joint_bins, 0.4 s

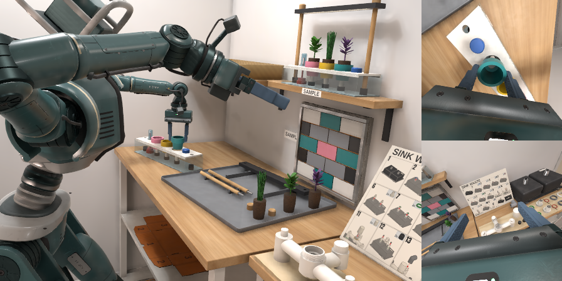R joints 2 112 25 127 -107 49 -123, 480 -304 424, 91 7 -40, 8 -100 0, 110. L joints 76 99 -81 88 -88 85 69, 315 613 117, 0 0 -100, -98 17 0, 56. Torso joints 356. Base. Camera 300 -1046 517, 9 97 -24, 100 -8 5

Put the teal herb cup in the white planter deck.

128 128 128 128 128 128 128 255 122 127 121 127 129 115 128 121 128 128 128 128
